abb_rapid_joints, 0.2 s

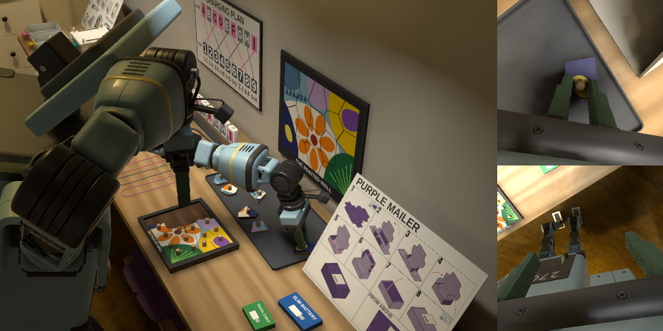R joints 3 136 58 123 147 -91 63, 256 -201 1294, 0 0 -100, 0 -100 0, 110. L joints 71 16 -62 65 51 -75 7, 602 105 831, 21 -14 -97, -56 -83 0, 21. Torso joints 484. Base. Camera 188 -1056 1873, 19 82 -54, 97 -22 0
T_ROB_R: MoveAbsJ [3.2,135.5,58.5,122.9,147.0,-91.0,63.1], vmax, fine, tool0;
T_ROB_R: g_MoveTo 110.0;
T_ROB_L: MoveAbsJ [70.9,15.7,-61.6,64.9,51.0,-75.2,6.8], vmax, fine, tool0;
T_ROB_L: g_MoveTo 20.7;
Set_torso [483.5];
Set_base [0.0,0.0,0.0];

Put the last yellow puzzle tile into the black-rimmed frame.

T_ROB_R: MoveAbsJ [3.1,135.5,58.4,122.9,147.0,-91.0,63.1], vmax, fine, tool0;
T_ROB_L: MoveAbsJ [71.5,16.1,-63.2,65.1,52.1,-74.5,7.4], vmax, fine, tool0;
T_ROB_L: g_MoveTo 16.4;
